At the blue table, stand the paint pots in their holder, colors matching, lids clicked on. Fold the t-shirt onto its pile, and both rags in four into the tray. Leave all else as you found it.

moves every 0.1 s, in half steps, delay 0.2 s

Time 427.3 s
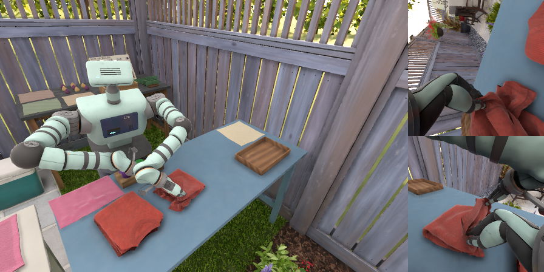C532 R449675428538576553580502440000t512531605i518541605m507543606e358609384 L482675405536579550415505553000t514470605i518457606m506457606e479620462

R490520488516498485500 L490520489514502489500
R490516491512500490500 L493514493511502492500
R495510495509500494500 L496508499505502495500
R498502500 L498502502502502498500
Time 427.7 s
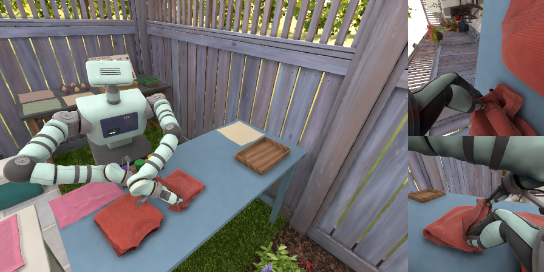C532 R447680425544564562581501441000t512531605i518541605m507543606e348623382 L480680401542569559416505554000t514470605i518457606m506457606e468627456

hold
hold
hold
hold
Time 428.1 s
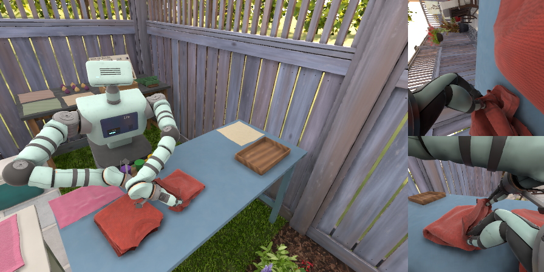C532 R446681425545562564581501442000t512531605i518541605m507543606e345627382 L480681401544567560416505555000t514470605i518457606m506457606e465629455

R503498504
hold
L501494506
R500496502
L499496504
